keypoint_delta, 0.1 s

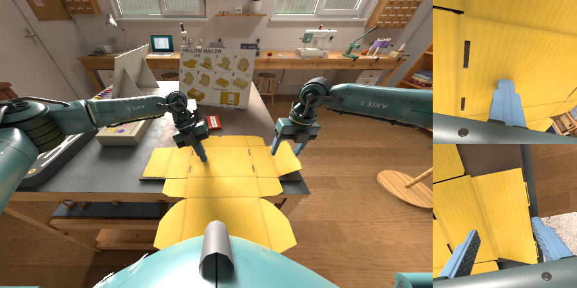R 237 352 355, -4 100 1, 100 4 0, 70. L -46 382 354, 38 89 -27, 92 -38 5, 0. Base. Head 0 42. Camera 408, 0 67 75, 100 0 0

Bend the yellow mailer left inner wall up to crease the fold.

R483490501500498499491501501 L501512500499500500499500500 B500500500
